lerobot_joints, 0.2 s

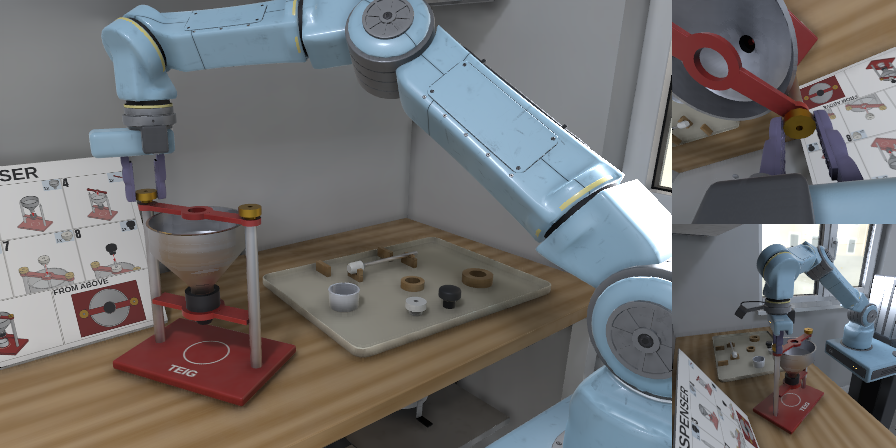R joints -4 52 49 58 -68 101 -156, 640 263 252, 0 0 -100, 20 98 0, 28. Torso joints 553. Base. Camera -119 508 441, 77 -57 -30, -59 -81 1
{"j1.pos": -4.0, "j2.pos": 51.7, "j3.pos": 49.5, "j4.pos": 57.8, "j5.pos": -68.3, "j6.pos": 101.5, "j7.pos": -155.6, "grip.pos": 39, "t1.pos": 552.7, "forward.pos": 0.0, "left.pos": 0.0, "turn_left.pos": 0.0}

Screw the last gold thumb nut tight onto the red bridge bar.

{"j1.pos": -5.6, "j2.pos": 49.9, "j3.pos": 44.7, "j4.pos": 58.9, "j5.pos": -63.3, "j6.pos": 99.1, "j7.pos": -137.3, "grip.pos": 1, "t1.pos": 552.5, "forward.pos": 0.0, "left.pos": 0.1, "turn_left.pos": 0.0}
